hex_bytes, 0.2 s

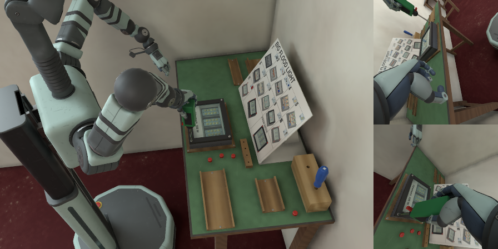R -70 862 779, 16 99 -1, 38 -5 93, 34, tips 2 11 103, 18 56 104, 4 59 105, -10 63 102. L -185 1015 1154, 19 98 7, -60 6 80, 20, tips 14 -17 90, 14 -62 91, 5 -37 62, -8 -34 56. Base. Camera 1869, -6 77 64, 100 8 0

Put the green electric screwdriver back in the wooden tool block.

8007FE7E17E6806794C2F800800800800800800800800800800800800800800800800800800C17800800800800800800800800800800800800800800800
